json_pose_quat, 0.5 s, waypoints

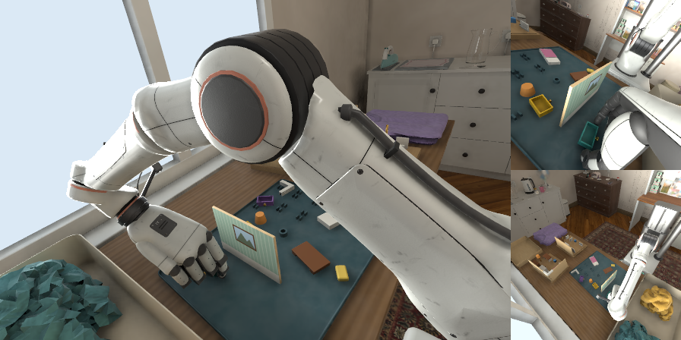R 575 3 26, 3 -21 -98, -99 -15 0, 39, tips 22 25 177, 21 109 178, 8 62 106, -14 57 94, -30 55 84. Base. Camera 168 229 486, 60 -65 -47, -78 -61 -14
{"arm": {"position": [0.575, 0.003, 0.026], "rotation": [0.069, 0.754, -0.649, 0.078], "gripper": 0.039, "thumb": [0.022, 0.025, 0.177], "index": [0.021, 0.109, 0.178], "middle": [0.008, 0.062, 0.106], "ring": [-0.014, 0.057, 0.094], "little": [-0.030, 0.055, 0.084]}, "base": [0.000, 0.000, 0.000]}

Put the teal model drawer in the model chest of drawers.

{"arm": {"rotation": [0.068, 0.755, -0.648, 0.074], "gripper": 0.028, "thumb": [0.022, 0.033, 0.177], "index": [0.021, 0.101, 0.178], "middle": [0.009, 0.062, 0.106]}, "base": [0.000, -0.001, 0.000]}
